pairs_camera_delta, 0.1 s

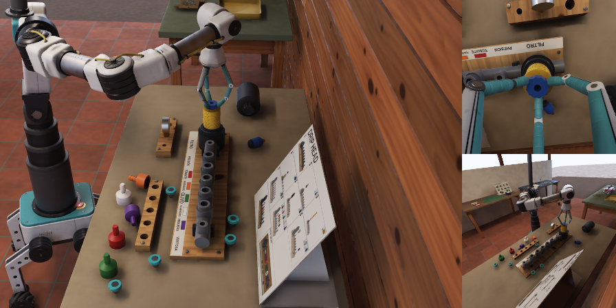R -62 -168 1739, -3 82 57, 62 -43 66, 31, tips 0 -25 199, 18 10 198, -18 9 198. Base. Camera 1024, 2 -83 -56

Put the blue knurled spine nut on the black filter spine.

position x=-1 y=+0 z=+0 rotation rx=+0.0 ry=-0.2 rz=-0.1 grip=-15 thumb thumb_x=+0 thumb_y=+21 thumb_z=-7 index index_x=-19 index_y=-17 index_z=-9 middle middle_x=+18 middle_y=-19 middle_z=-9 | base forward=+0 left=+0 turn_left=+0.0
